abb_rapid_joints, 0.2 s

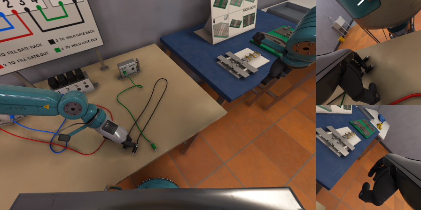R joints 94 69 -79 125 57 -110 107, 455 -382 179, 0 0 -100, 50 -87 0, 10, tips 17 29 106, 18 65 107, 6 44 74. L joints 99 51 -123 125 -77 35 125, 309 134 3, 0 0 -100, 35 94 0, 29, tips 16 -17 107, 16 -77 107, 6 -44 74. Torso joints 270. Base. Head -1 56. Camera 154 -2 493, 56 -1 -83, -2 -100 0
T_ROB_R: MoveAbsJ [94.3,69.1,-79.1,125.0,57.0,-110.5,107.5], vmax, fine, tool0;
T_ROB_R: g_MoveTo 10.3;
T_ROB_R: Set_thumb [17.3,29.2,106.0];
T_ROB_R: Set_index [17.7,65.4,107.4];
T_ROB_R: Set_middle [6.3,43.6,74.0];
T_ROB_L: MoveAbsJ [98.9,51.4,-123.1,124.7,-77.2,35.3,125.3], vmax, fine, tool0;
T_ROB_L: g_MoveTo 28.9;
T_ROB_L: Set_thumb [15.8,-16.5,106.7];
T_ROB_L: Set_index [16.1,-77.3,107.3];
T_ROB_L: Set_middle [6.5,-43.6,74.4];
Set_torso [270.1];
Set_base [0.0,0.0,0.0];
Set_head [-1.2,56.1];

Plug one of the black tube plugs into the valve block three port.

T_ROB_R: g_MoveTo 10.5;
T_ROB_R: Set_thumb [17.3,28.5,106.3];
T_ROB_R: Set_index [17.7,65.1,107.4];
T_ROB_R: Set_middle [6.3,43.8,73.5];
T_ROB_L: MoveAbsJ [98.6,52.2,-122.9,124.2,-76.3,35.9,123.5], vmax, fine, tool0;
T_ROB_L: g_MoveTo 29.2;
T_ROB_L: Set_thumb [15.8,-16.0,106.7];
T_ROB_L: Set_index [15.9,-77.6,107.0];
T_ROB_L: Set_middle [6.5,-43.6,74.6];
Set_head [-1.0,55.9];
